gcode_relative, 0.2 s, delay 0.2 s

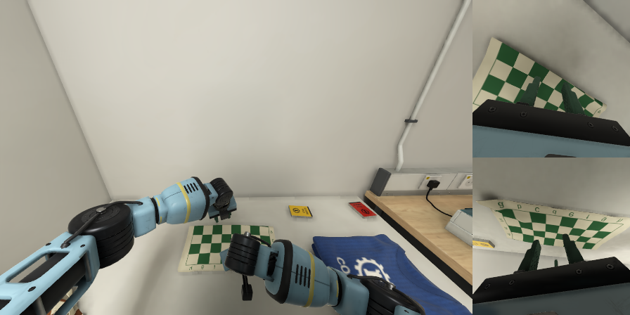R 458 -9 948, 56 3 -83, -32 93 -19, 44. L 621 60 943, 34 2 -94, 33 -94 10, 43. Base. Head 0 25. Camera 107 0 1473, 91 0 -42, 0 -100 0

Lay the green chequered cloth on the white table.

T1 G91 G1 X5.8 Y10.6 Z-6.0 A4.0 B0.2 C-6.3 S43.9
T2 G91 G1 X1.9 Y-13.4 Z-6.3 A2.6 B0.5 C-6.7 S43.3
